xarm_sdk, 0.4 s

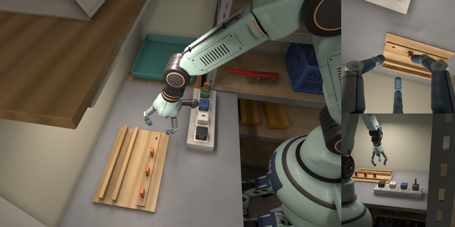R 499 -42 970, 20 -2 -98, 23 97 2, 66, tips 0 -41 146, 36 20 146, -36 20 146. Base. Camera 398 439 1597, 9 -64 -76, -99 -17 2
arm.set_servo_cartesian([499.4, -42.1, 970.2, 178.7, 11.4, 166.2])
arm.set_gripper_position(396)
arm.move_thumb(0.0, -41.2, 146.1)
arm.move_index(35.6, 20.3, 146.3)
arm.move_middle(-35.9, 20.2, 146.0)
base.move(0.0, 0.0, 0.0)

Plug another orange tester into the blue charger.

arm.set_servo_cartesian([526.7, 6.8, 911.3, 179.8, 0.5, 179.0])
arm.set_gripper_position(397)
arm.move_index(35.3, 19.8, 146.6)
arm.move_middle(-36.4, 20.8, 145.9)
base.move(0.0, -0.1, 0.0)
